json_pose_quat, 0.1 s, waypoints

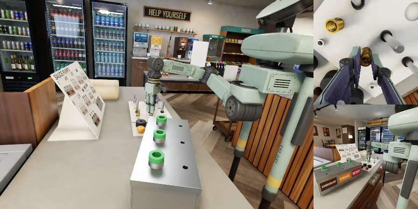R 613 -205 52, 0 0 -100, -52 -86 0, 18. Base. Camera 607 688 397, -2 -94 -34, -100 -1 8
{"arm": {"position": [0.613, -0.205, 0.052], "rotation": [0.001, -0.963, 0.269, -0.001], "gripper": 0.018}, "base": [0.000, 0.000, 0.000]}

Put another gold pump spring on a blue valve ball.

{"arm": {"position": [0.613, -0.204, 0.073], "rotation": [0.002, -0.963, 0.270, -0.002], "gripper": 0.010}, "base": [0.000, 0.000, 0.001]}
